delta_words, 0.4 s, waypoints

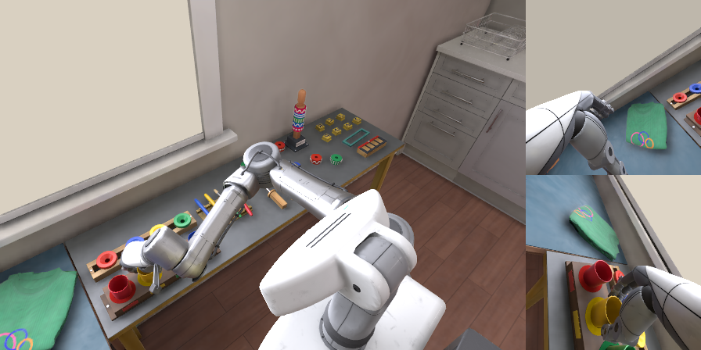R -298 824 475, 5 96 27, -98 0 18, 44, tips 14 20 134, 25 79 135, 7 79 136, -11 47 60. L -515 557 227, 0 100 0, 71 0 -70, 104, tips 9 10 133, 25 -112 135, 7 -113 135, -11 -113 131. Base. Camera 895, 2 69 73, 100 -3 0

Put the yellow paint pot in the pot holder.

R right 1 down 1 open 11t499493500i500507500m500506500r500499500 B500500500
